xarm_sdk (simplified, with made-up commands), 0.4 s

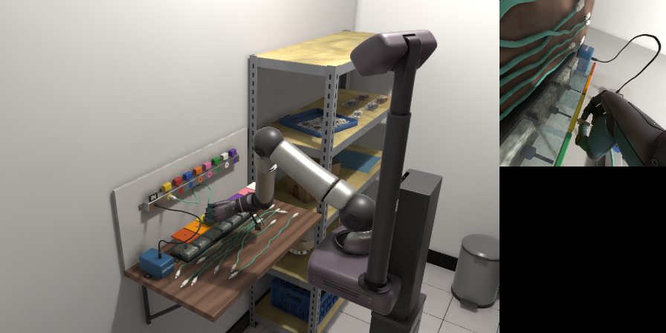R 668 -17 959, 94 -2 -34, 4 100 3, 0, tips 17 35 106, 19 55 108, 7 45 63, -10 43 56, -22 41 51. Base. Camera -328 1153 1854, 51 -76 -41, -83 -56 0
arm.set_servo_cartesian([668.4, -16.7, 958.8, 174.6, 69.9, 172.9])
arm.set_gripper_position(3)
arm.move_thumb(16.6, 34.9, 106.0)
arm.move_index(18.7, 55.5, 108.1)
arm.move_middle(6.5, 44.9, 62.6)
arm.move_ring(-9.8, 43.3, 55.5)
arm.move_little(-21.7, 41.5, 50.9)
base.move(0.0, 0.0, 0.0)

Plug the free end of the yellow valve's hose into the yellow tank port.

arm.set_servo_cartesian([666.1, -15.9, 951.0, 174.1, 65.2, 172.2])
arm.set_gripper_position(0)
arm.move_thumb(21.4, 54.9, 94.0)
arm.move_index(23.1, 36.6, 93.1)
arm.move_middle(6.5, 45.0, 62.6)
arm.move_ring(-9.9, 43.5, 55.1)
arm.move_little(-21.3, 41.5, 50.9)
base.move(0.2, 0.0, 0.0)
